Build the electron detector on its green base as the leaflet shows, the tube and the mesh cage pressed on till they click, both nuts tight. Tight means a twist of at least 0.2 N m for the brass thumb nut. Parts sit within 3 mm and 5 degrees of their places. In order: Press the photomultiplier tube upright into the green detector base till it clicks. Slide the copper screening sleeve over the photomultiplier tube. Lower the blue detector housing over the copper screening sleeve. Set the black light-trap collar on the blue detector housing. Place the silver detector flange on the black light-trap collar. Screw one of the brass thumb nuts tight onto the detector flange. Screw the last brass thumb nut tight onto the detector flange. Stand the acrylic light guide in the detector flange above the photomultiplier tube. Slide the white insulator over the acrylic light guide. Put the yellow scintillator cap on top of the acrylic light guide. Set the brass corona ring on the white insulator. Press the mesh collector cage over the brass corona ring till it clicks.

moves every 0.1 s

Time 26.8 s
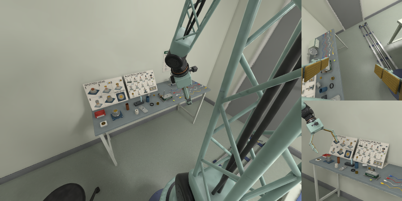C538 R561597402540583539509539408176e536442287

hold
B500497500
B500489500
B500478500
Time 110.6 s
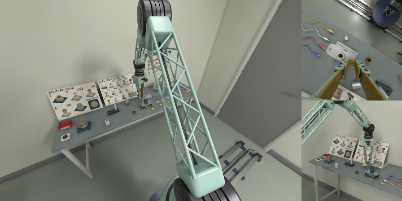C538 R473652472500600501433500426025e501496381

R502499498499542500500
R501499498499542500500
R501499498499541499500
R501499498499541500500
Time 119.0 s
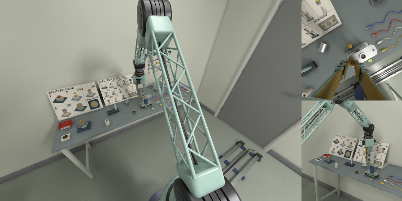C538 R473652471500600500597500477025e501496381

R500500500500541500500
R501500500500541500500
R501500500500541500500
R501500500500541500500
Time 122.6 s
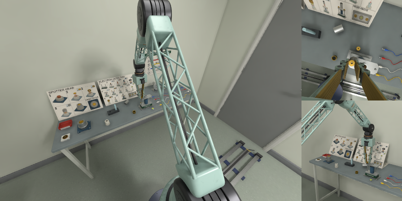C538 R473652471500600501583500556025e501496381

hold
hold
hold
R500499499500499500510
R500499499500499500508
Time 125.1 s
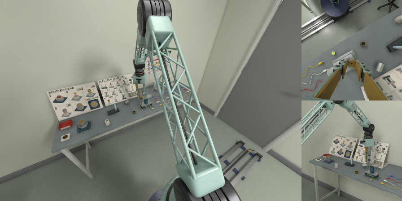C538 R473652471500600500400500508033e502496381

R500500500500458500500
R500500500500457500500
R500500500500457500500
R500500500500458500500
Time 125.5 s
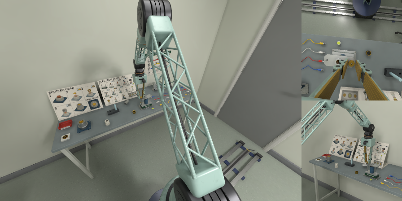C538 R473652471500600500415500448033e502496381

R500500501500458500500
R500500500500458500500
R500500500500466500500
R500500500500483500500
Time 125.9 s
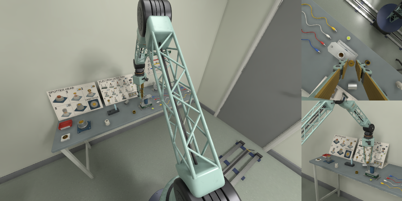C538 R473652471500600500453500412033e502496382

hold
hold
R500499500500501500467
hold
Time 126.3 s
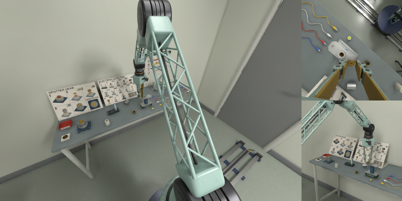C538 R473652471500600500453500412031e502496382

R500500500
hold
hold
hold
R500500499500509500500
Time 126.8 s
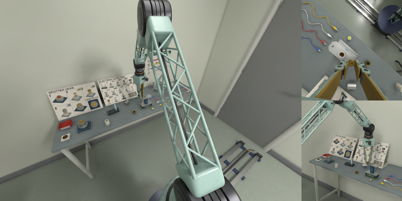C538 R473652471500600500453500412025e502496382

R500500499500525500500
R500500499500538500500
R500500499500542500500
R500500499500543500500
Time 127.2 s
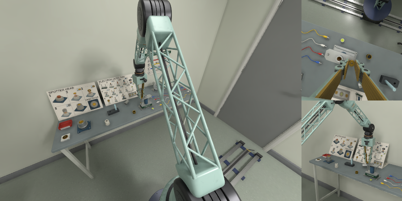C538 R473652471500600500419500442025e502496381

R500500499500543500500
R500500499500543500500
R500500499500542500500
R500500499500542500500
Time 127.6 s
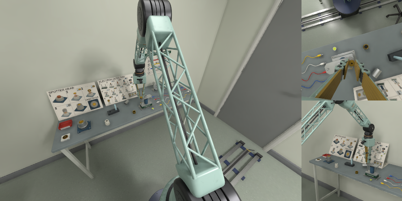C538 R473652471500600500400500499025e502496381

R500500499500543500500
R500500499500543500500
R501500499500542500500
R501500499500542500500
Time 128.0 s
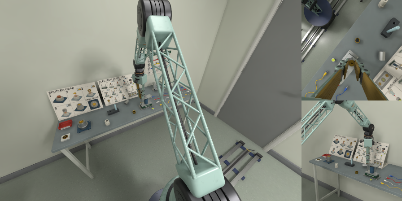C538 R473652471500600500418500557025e501496381

R501501499500543500500
R501501499500543501500
R501501499500542501500
R501501499500540500500
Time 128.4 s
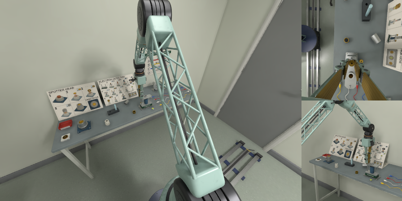C538 R473652471499600500466499594025e502496381

R501501499500538500500
R501501499500534500500
R501501499499531500500
R501501499499529500500
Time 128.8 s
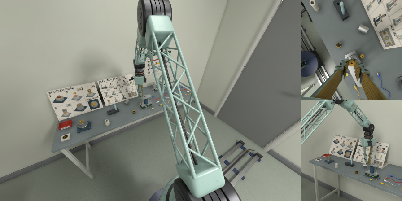C538 R473652471500600501515499599025e502496381

R501501499500528500500
R501501499500528500500
R500501499500528500500
R500501499499527500500
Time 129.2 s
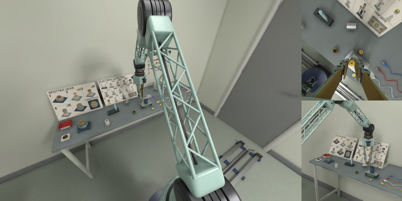C538 R473652471500600500552500586026e502496381

R500501499500526500500
R500500500500517500500
R500500499499507500500
hold
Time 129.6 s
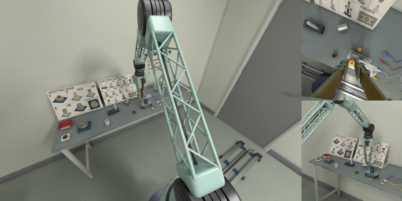C538 R473652471500600500570500571025e502496381

hold
R500500499500501500510
R500500500500501500509
hold
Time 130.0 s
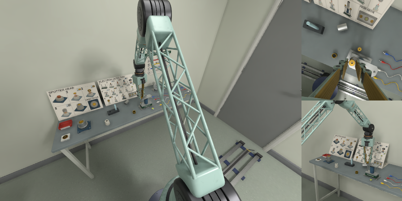C538 R473652471500600500571500570034e502496381

R500500500
hold
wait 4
R500501500
hold
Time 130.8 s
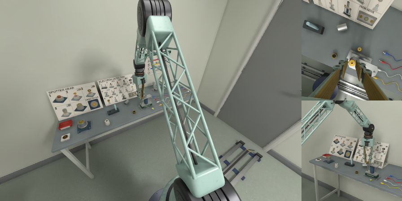C538 R473652471500600500571500570034e501496381

hold
hold
R500491500
R500480501
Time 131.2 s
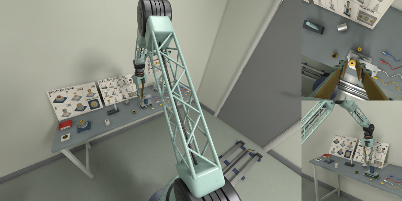C538 R473652471500600500571500570034e502496381

R500468502
R499465503500497500514
R499470506500486500500
R499478508499474500500
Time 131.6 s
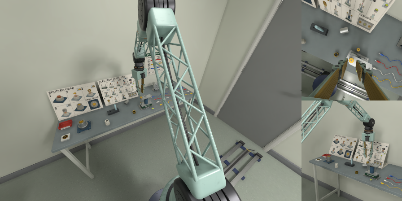C538 R473638472500600501565499576043e503490377

R499490511499465500500
R498496512499461500500
R498501512500460500500
R498505513500461500500
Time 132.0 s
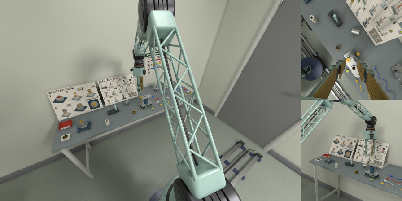C538 R472635477500600500517500599048e503493379

R499506512500461500500
R499507511501461500500
R499509510501461500500
R499510509501461500500
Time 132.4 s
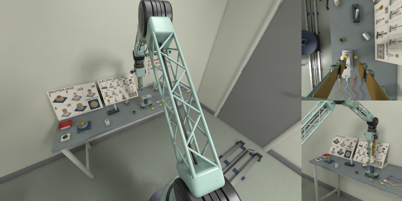C538 R472638482500600500461500592048e502497383

R499510509501461500500
R499511507500461500500
R499511506500461500500
R499512506501461500500
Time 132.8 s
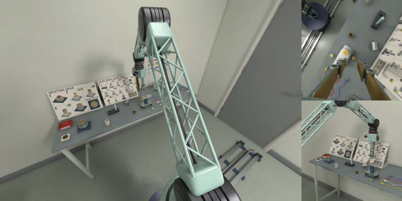C538 R471642485500600499417501556048e501502386

R499512505501461501500
R499512504500461500500
R500513504500461500500
R499513504501460500500
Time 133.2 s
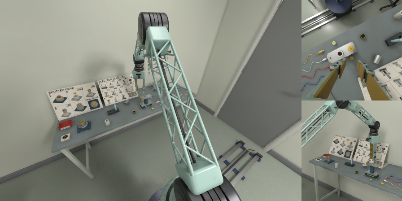C538 R471648487500600499400500501048e501505389

R500513504501460500500
R499517503500463500500
R499524504500473500500
R500532504501485500500
